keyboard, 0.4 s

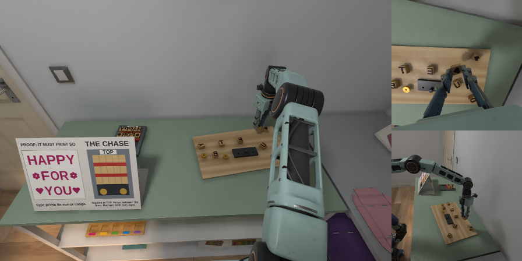R 319 663 708, 1 100 4, 88 -3 47, 29. Base. Camera 1567, 0 71 71, 100 0 0

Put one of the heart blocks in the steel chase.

> x7 B 4 66 0.0
